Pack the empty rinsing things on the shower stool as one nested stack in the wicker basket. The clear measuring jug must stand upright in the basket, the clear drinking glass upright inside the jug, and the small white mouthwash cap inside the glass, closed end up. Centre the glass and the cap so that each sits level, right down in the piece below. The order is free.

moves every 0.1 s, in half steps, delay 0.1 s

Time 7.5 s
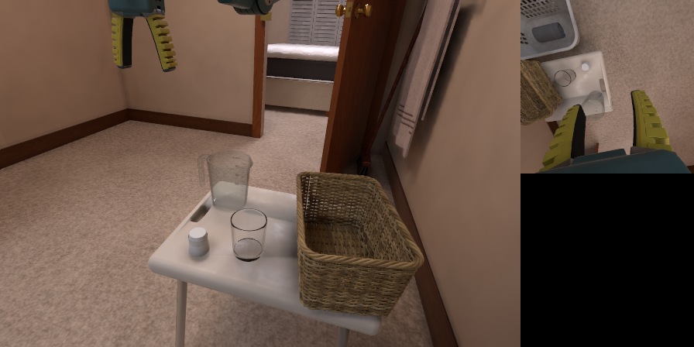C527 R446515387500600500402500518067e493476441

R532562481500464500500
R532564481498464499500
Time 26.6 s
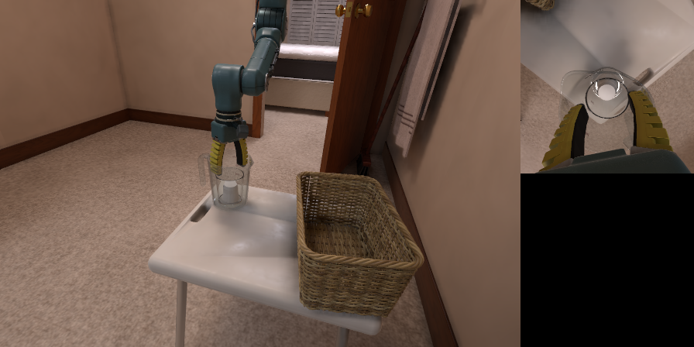C527 R481579418500600500428500431067e507492481

R504424493
R512408486500510500500
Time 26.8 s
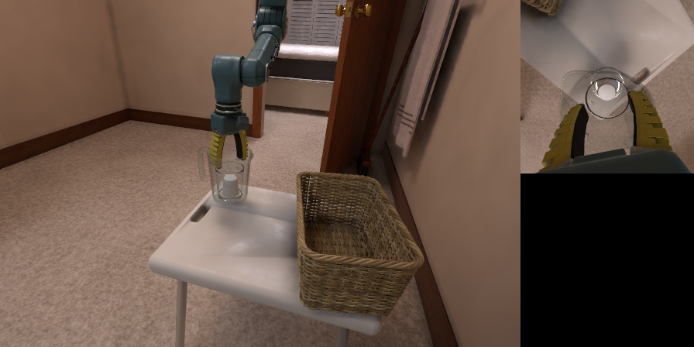C527 R481571417500600500428500431067e507490484

R523404478500522500500
R535406466500530500500
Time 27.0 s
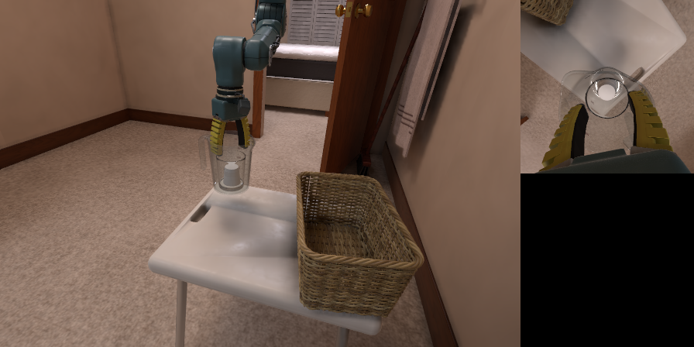C527 R483561415500600500423500436067e505488485

R544414458500532500500
R554428447500532500500
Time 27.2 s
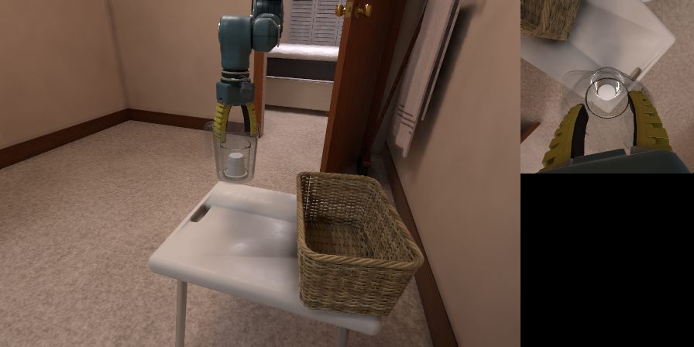C527 R487554412500600500418500443067e504487485

R564440441500532500500
R572454436499532497500
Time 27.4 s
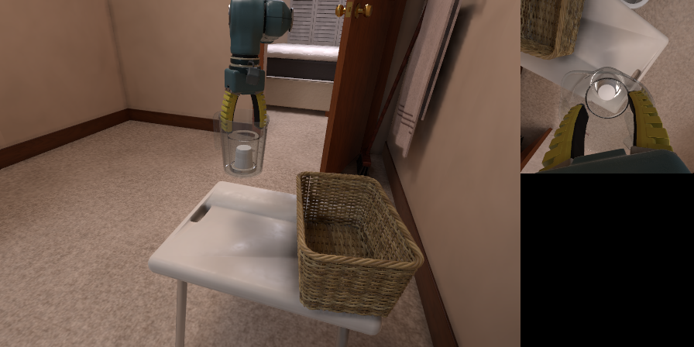C527 R492547407499600500412499453067e501487482

R573464432499532497500
R575474429498532499500
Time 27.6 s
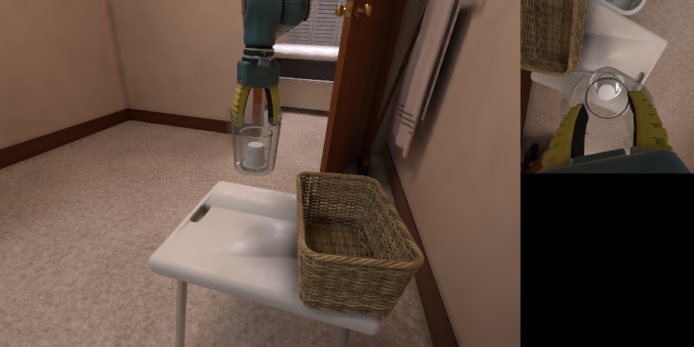C527 R502542398500600500406500467067e499488473

R578482428498532499500
R580490429499532497500
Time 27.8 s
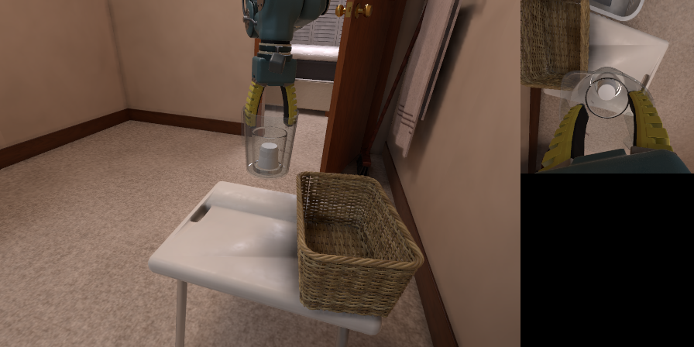C527 R510540391499600500402499478067e501489464

R578492428499532497500
R578494428500532500500
